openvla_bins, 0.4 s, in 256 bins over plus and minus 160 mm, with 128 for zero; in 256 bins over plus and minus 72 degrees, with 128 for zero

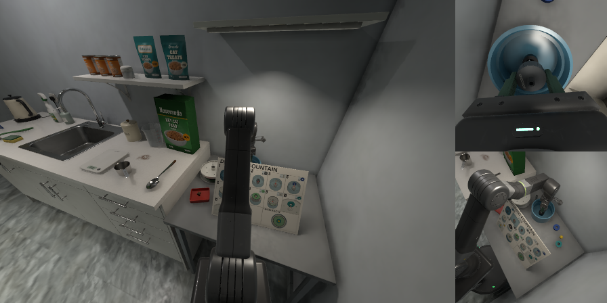R 131 54 989, 0 83 56, 24 55 -80, 56. Base. Camera 720, 0 -82 -57

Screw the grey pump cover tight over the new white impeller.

127 163 154 127 128 128 106 128 128 128
